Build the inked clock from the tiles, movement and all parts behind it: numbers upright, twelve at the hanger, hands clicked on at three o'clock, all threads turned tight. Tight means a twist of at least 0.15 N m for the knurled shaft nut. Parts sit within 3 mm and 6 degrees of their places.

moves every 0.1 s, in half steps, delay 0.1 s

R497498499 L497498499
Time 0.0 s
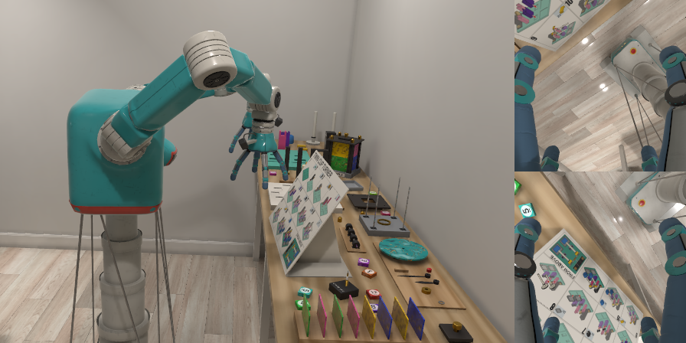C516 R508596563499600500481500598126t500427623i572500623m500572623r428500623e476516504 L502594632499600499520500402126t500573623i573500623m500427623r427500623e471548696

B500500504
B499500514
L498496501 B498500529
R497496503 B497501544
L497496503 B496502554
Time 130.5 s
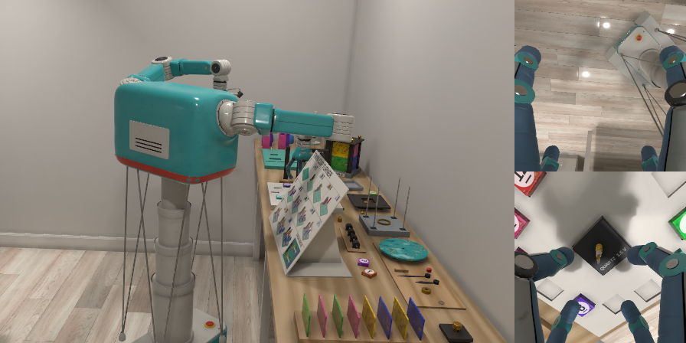C516 R552639717500600500400500495066t500460623i541500623m500539623r461500623e572575647 L462595766500600500579500439126t500573623i573500623m500427623r427500623e397549795

R427468561498474501500
R410486544500472500500
R416496520500478500500
R437498502500486500500
R466498495500492500500
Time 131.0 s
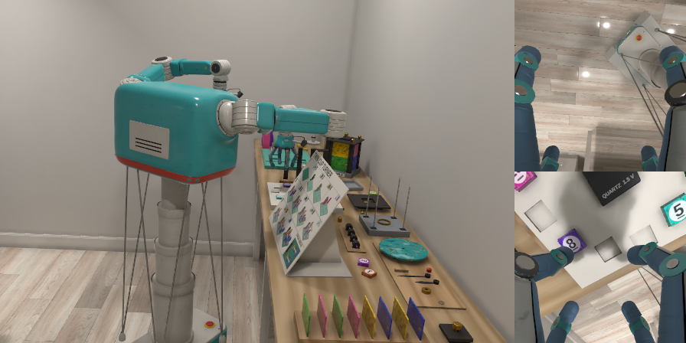C516 R531634728500600500404500473067t500460623i541500623m500540623r460500623e568575667 L462595766500600500579500439126t500573623i573500623m500427623r427500623e397549795

hold
hold
hold
B496500496
B486500485
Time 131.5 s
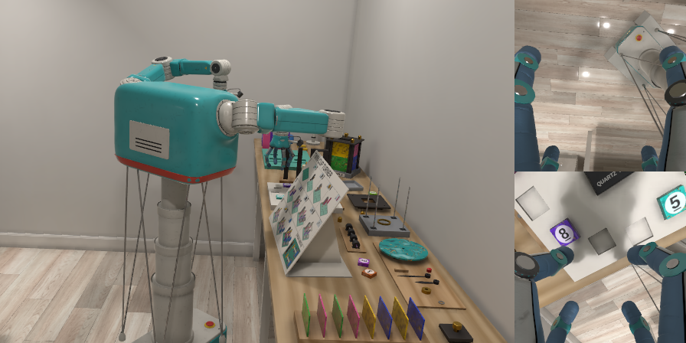C516 R530634728500600500404500472067t500460623i541500623m500540623r460500623e568575667 L462595766500600500579500439126t500573623i573500623m500427623r427500623e397549795

R496496495 B472501469
B459500457
R495494493 L497494491 B449499447
R499496496 B444499435
B444498429
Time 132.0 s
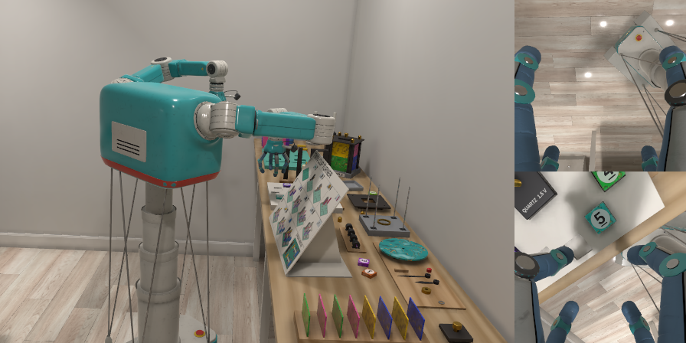C516 R521634696500600500401500486067t500460623i541500623m500540623r460500623e550575631 L459595743500600500570500429126t500573623i573500623m500427623r427500623e399549781

B448497429
B456496432
B467495439
B482494451
B493494463
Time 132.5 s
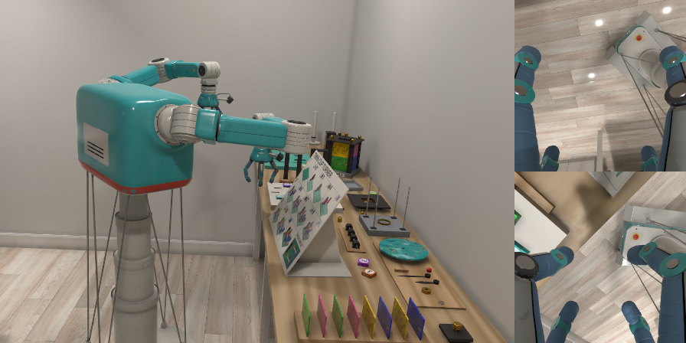C516 R510634669500600500400500498067t500460623i541500623m500540623r460500623e533575603 L455594724500600500560500420126t500573623i573500623m500427623r427500623e400549770

R505500502 L505500502 B498494477
R500498504 B499494485
B499493483
B498492480
B498491474
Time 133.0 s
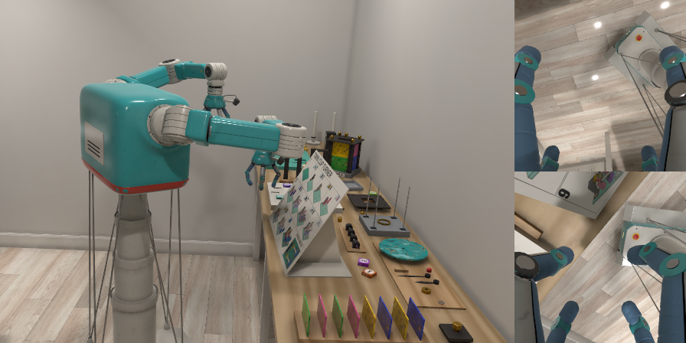C516 R512634661500600500400500507067t500460623i541500623m500540623r460500623e527575591 L462595720500600500553500415126t500573623i573500623m500427623r427500623e410549770

B498490467
B499489463
R499498498 B499488459
B498486457
B498485453
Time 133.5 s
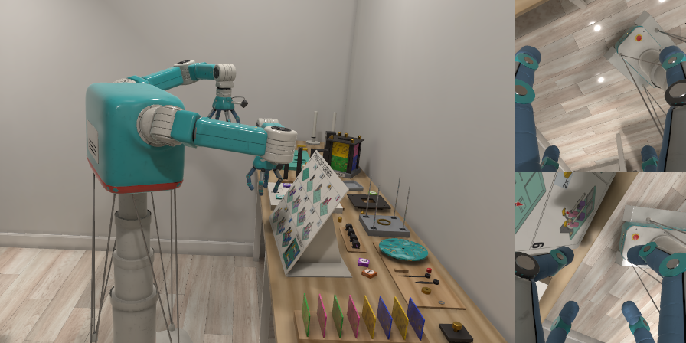C516 R513634647500600500402500521067t500460623i541500623m500540623r460500623e519575577 L472595712500600500541500409126t500573623i573500623m500427623r427500623e426549769

B498483446
L501498497 B498481443
B497479440
R499498498 B497477436
B497475433
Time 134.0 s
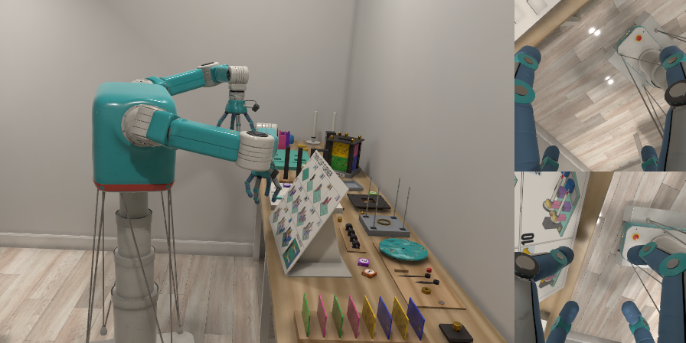C516 R511634625500600500409500542067t500460623i541500623m500540623r460500623e502575556 L485595698500600500520500402126t500573623i573500623m500427623r427500623e452549763

B498472431
L501498497 B497469431
B497467433
B497464431
B498461424
